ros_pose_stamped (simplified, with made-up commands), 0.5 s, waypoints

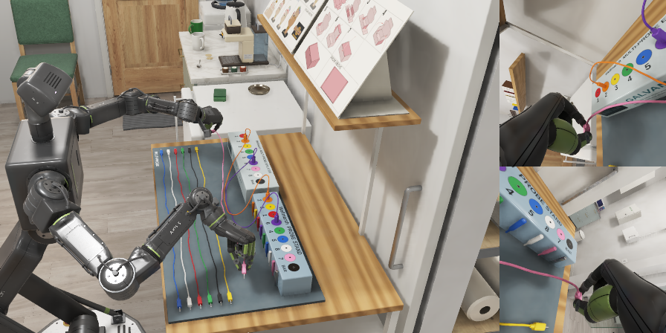R 563 -406 120, 2 -46 -89, 95 -28 17, 1, tips 15 35 124, 16 57 126, 6 45 63, -10 42 57, -22 41 52. L 579 331 149, 2 50 -87, -90 -38 -23, 0, tips 15 -37 124, 16 -59 125, 6 -44 63, -10 -41 57, -22 -41 52. Base. Camera 342 -1471 1148, 18 82 -54, 98 -20 2
right_pose: {position: {x: 0.5627, y: -0.4061, z: 0.1197}, orientation: {x: 0.788, y: 0.567, z: -0.131, w: 0.200}}
right_gripper: {position: 0.0005}
right_thumb: {thumb_x: 0.0149, thumb_y: 0.0354, thumb_z: 0.1242}
right_index: {index_x: 0.0158, index_y: 0.0571, index_z: 0.1257}
right_middle: {middle_x: 0.0065, middle_y: 0.0448, middle_z: 0.0633}
right_ring: {ring_x: -0.0098, ring_y: 0.0419, ring_z: 0.0569}
right_little: {little_x: -0.0216, little_y: 0.0411, little_z: 0.0517}
left_pose: {position: {x: 0.5788, y: 0.3313, z: 0.1485}, orientation: {x: -0.819, y: 0.513, z: 0.128, w: 0.223}}
left_gripper: {position: 0.0000}
left_thumb: {thumb_x: 0.0150, thumb_y: -0.0371, thumb_z: 0.1242}
left_index: {index_x: 0.0159, index_y: -0.0588, index_z: 0.1254}
left_middle: {middle_x: 0.0064, middle_y: -0.0442, middle_z: 0.0635}
left_ring: {ring_x: -0.0097, ring_y: -0.0407, ring_z: 0.0571}
left_little: {little_x: -0.0216, little_y: -0.0407, little_z: 0.0519}
base: {forward: 0.0000, left: 0.0000, turn_left: 0.000}

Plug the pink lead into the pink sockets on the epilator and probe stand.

right_pose: {position: {x: 0.5891, y: -0.3978, z: 0.1685}, orientation: {x: 0.851, y: 0.512, z: -0.009, w: 0.117}}
right_gripper: {position: 0.0000}
right_thumb: {thumb_x: 0.0168, thumb_y: 0.0482, thumb_z: 0.1198}
right_index: {index_x: 0.0179, index_y: 0.0437, index_z: 0.1207}
right_middle: {middle_x: 0.0064, middle_y: 0.0448, middle_z: 0.0627}
right_ring: {ring_x: -0.0108, ring_y: 0.0429, ring_z: 0.0559}
right_little: {little_x: -0.0216, little_y: 0.0421, little_z: 0.0507}
left_pose: {position: {x: 0.6109, y: 0.2506, z: 0.1857}, orientation: {x: -0.895, y: 0.419, z: 0.005, w: 0.154}}
left_gripper: {position: 0.0005}
left_thumb: {thumb_x: 0.0169, thumb_y: -0.0496, thumb_z: 0.1201}
left_index: {index_x: 0.0182, index_y: -0.0462, index_z: 0.1214}
left_middle: {middle_x: 0.0063, middle_y: -0.0452, middle_z: 0.0625}
left_ring: {ring_x: -0.0106, ring_y: -0.0434, ring_z: 0.0555}
left_little: {little_x: -0.0213, little_y: -0.0408, little_z: 0.0519}
